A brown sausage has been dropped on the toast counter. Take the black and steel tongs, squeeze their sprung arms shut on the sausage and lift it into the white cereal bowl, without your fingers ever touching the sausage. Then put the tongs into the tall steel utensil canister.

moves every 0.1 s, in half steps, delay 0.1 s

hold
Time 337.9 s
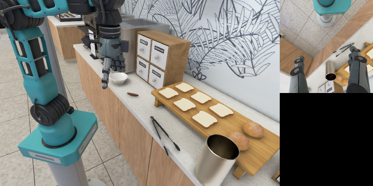C533 R480559367500600500522500598106t500436622i519562623m500562623r481562623

Ri500502499r500502499
Ri500509496r500509496
Ri500512494r500512494
Ri500520488r500520488
hold
Ri500512491r500512491
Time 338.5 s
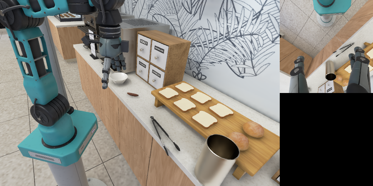C533 R480559367500600500522500598106t500436622i519574618m500562623r481574618

hold
hold
R501502502
R510518510500506500500t500502501m500497501
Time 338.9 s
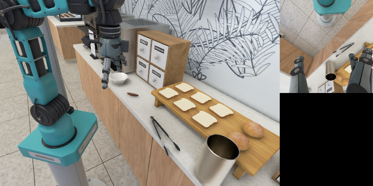C533 R480559367500600500522500598106t500436622i519585609m500562623r481585609

R521536522500512500500t500508503i500499501m500487504r500499501
R531556534500516500500t500503500i500500499m500497500r500500499
R539568541500520500500t500504502m500494502
R542576546500524500500t500515504i500499501m500477503r500499501
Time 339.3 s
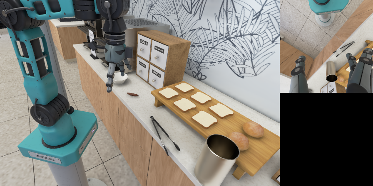C533 R484566372500600500529500596100t500440623i519585609m500555626r481585609

R542578546500524500500t500500498i500502498m500502498r500502498
R542576546499524498500t500499498m500504497
R544576545499524498500t500497497m500510496
R544576545500524500500t500500498m500502498
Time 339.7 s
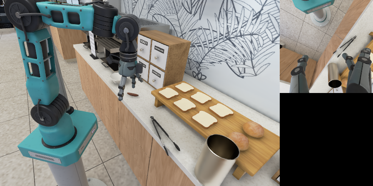C533 R494583381500600499546501589091t500445624i519584611m500550626r481584611

R544578545502522499500t500504499m500498499
R541576544502522499500t500505499m500497499
R541576544500524500500t500505499m500497499
R543578548500524500500m500496500
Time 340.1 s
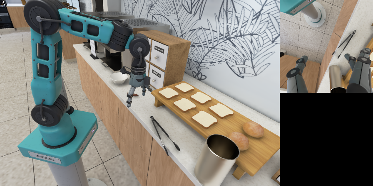C533 R503599391500600500560500580090t500446622i519583611m500551624r481583611

R542576546500522497500t500504500m500495500
R544576545500522497500t500506500m500495500
R544576545499524498500t500509500m500495500
R542576546500524500500t500509500m500495500
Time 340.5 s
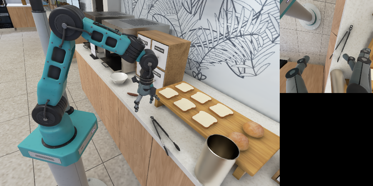C533 R512615401500600500573500568081t500451622i519583611m500546623r481583611

R542576546502522499500t500508500m500495500
R543576543502522499500t500507500m500495500
R541576544499524498500t500506500m500495500
R542578546499524498500t500506500m500495500
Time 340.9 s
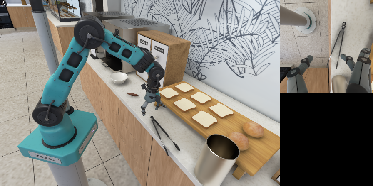C533 R523634411500600500585500552065t500460622i519583611m500540623r481583611

R541574544502522499500t500506500m500495500
R535562536502518499500m500495500
R525548529502514499500t500499500m500495500
R514524517499508498500t500499500
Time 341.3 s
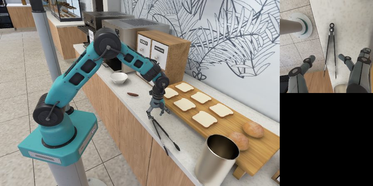C533 R530647419500600500592500540056t500465622i519583611m500536623r481583611

Rt500501500
R500500500t500509499i500501499m500489499r500501499
Rt500501500i500503497m500499500r500503497
R502502499t500501500m500499500
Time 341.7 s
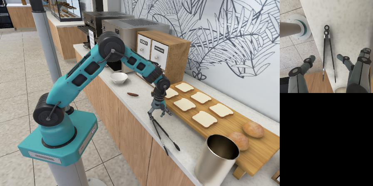C533 R532650421500600499593500536050t500466622i519583611m500531623r481583611

R502510496t500499500m500503500
R504522495t500502500i500503497m500499500r500503497
R505534494t500504499m500494499
R508540494t500501500m500499500
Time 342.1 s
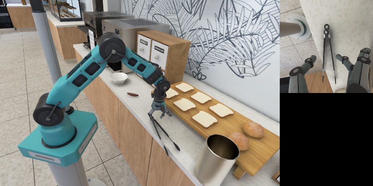C533 R533653421500600499593500536046t500468622i519583611m500529623r481583611

R505542497t500501500m500499500
R503540500t500508499i500502498m500490498r500502498
R503536500t500501500i500504497m500499500r500504497
R503530500t500501500
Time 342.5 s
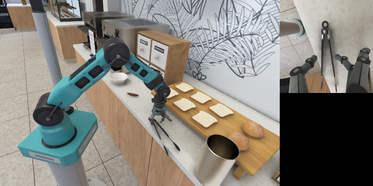C533 R534661420500600499593500536041t500470622i519582612m500526622r481582612

R501522502t500501500i500502498m500503501r500502498
R501516502i500503497r500503497
R500508500i500503497r500503497
Ri500502498r500502498
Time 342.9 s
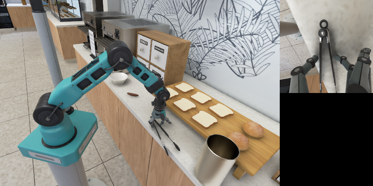C533 R534666420500600499593500536038t500473621i519583612m500525623r481583612

hold
Ri500502498r500502498
Rt500501500i500504496m500499500r500504496
Rt500504500i500504496m500496500r500504496
hold
Rt500504500m500496500
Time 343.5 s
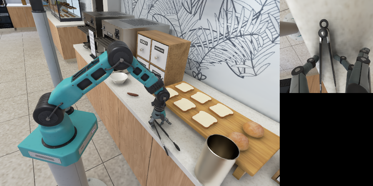C533 R534666420500600499593500536034t500475621i519582612m500524623r481582612

Rt500504500m500496500
Rt500504500m500496500
Rt500504500m500501500
Rt500502500m500496499
Rt500505498i500502499m500490497r500502499
Rt500507498i500498501m500486496r500498501
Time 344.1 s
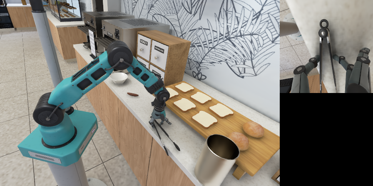C533 R534666420500600499593500536028t500478622i519582612m500521623r481582612

Ri500496503r500496503
Rt500508497i500495504m500487496r500495504
Rt500509498i500494504r500494504
R499490498i500494504r500494504
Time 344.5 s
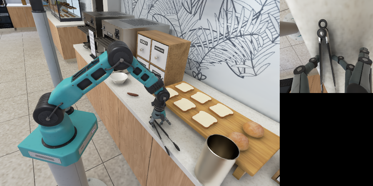C533 R534666420500600499593500536024t500479621i519579614m500518622r481579614

R496478498m500489497
R495458496t500508498i500495503r500495503
R497438495
R499416491i500496502m500488496r500496502
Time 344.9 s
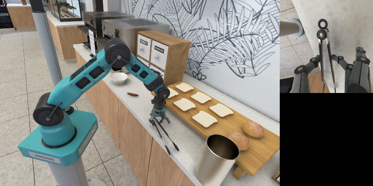C533 R534660420500600499593500536022t500481621i519573618m500518623r481573618

R502400489
R505392487t500508498i500497501m500487496r500497501
R506392488501500502500i500497501m500488496r500497501
R506398491i500496502r500496502
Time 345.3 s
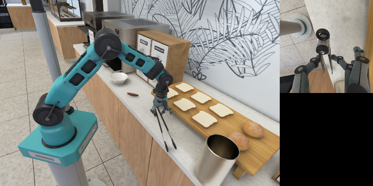C533 R534639417501600499593500537021t500481621i519569620m500517622r481569620

R504406492
R504418492
R503426493
R500430503500498500500
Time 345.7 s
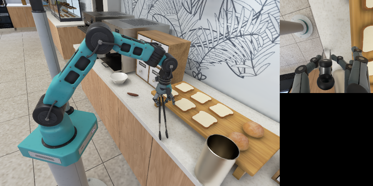C533 R535620415500600500593500537020t500482621i519566622m500517622r481566622

R493432515500494500500
R483446541500488500500
R473462566500482500500
R464482581500476500500
